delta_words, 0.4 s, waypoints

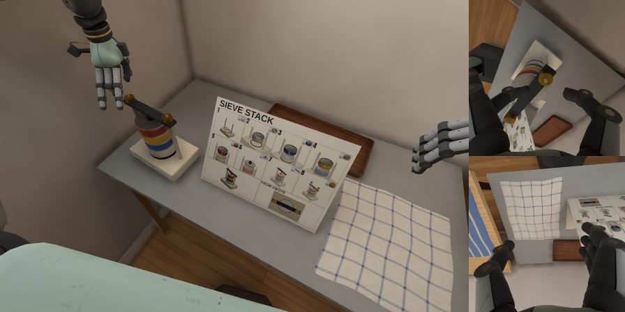R 372 295 194, 0 100 1, -88 0 47, 112, tips 0 -65 145, 23 64 147, 0 64 147, -23 64 147. L -333 405 570, 1 100 0, 1 0 100, 49, tips 0 34 129, 23 -103 129, 0 -32 131, -23 -102 129. Base. Camera 689, 0 80 61, 100 0 0

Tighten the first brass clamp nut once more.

R right 0 tipaway 0 open 1t500500500i500500500m500500500r500499501 L down 28 near 4 ccw 16 close 5t500497500i500500500m500504500r500500500 B500500500
